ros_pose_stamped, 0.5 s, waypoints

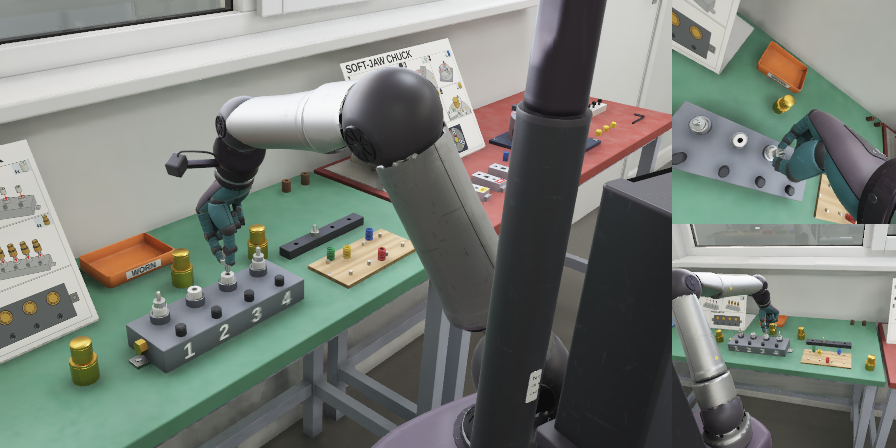R 530 183 97, -28 -4 -96, 95 13 -28, 5, tips 15 31 124, 16 59 126, 7 44 65, -10 41 58, -22 42 52. Base. Camera -397 541 644, 77 -47 -44, -51 -86 2
pose: {position: {x: 0.5299, y: 0.1827, z: 0.0972}, orientation: {x: -0.651, y: -0.746, z: 0.107, w: 0.092}}
gripper: {position: 0.0053}
thumb: {thumb_x: 0.0151, thumb_y: 0.0314, thumb_z: 0.1243}
index: {index_x: 0.0156, index_y: 0.0592, index_z: 0.1257}
middle: {middle_x: 0.0066, middle_y: 0.0442, middle_z: 0.0646}
ring: {ring_x: -0.0103, ring_y: 0.0415, ring_z: 0.0577}
little: {little_x: -0.0218, little_y: 0.0415, little_z: 0.0522}
base: {forward: 0.0000, left: 0.0000, turn_left: 0.000}

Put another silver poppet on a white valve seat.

pose: {position: {x: 0.5325, y: 0.1818, z: 0.0924}, orientation: {x: -0.650, y: -0.746, z: 0.104, w: 0.098}}
gripper: {position: 0.0000}
thumb: {thumb_x: 0.0152, thumb_y: 0.0393, thumb_z: 0.1227}
index: {index_x: 0.0166, index_y: 0.0513, index_z: 0.1234}
middle: {middle_x: 0.0065, middle_y: 0.0441, middle_z: 0.0644}
ring: {ring_x: -0.0105, ring_y: 0.0417, ring_z: 0.0576}
little: {little_x: -0.0214, little_y: 0.0415, little_z: 0.0520}
base: {forward: 0.0000, left: -0.0001, turn_left: 0.000}
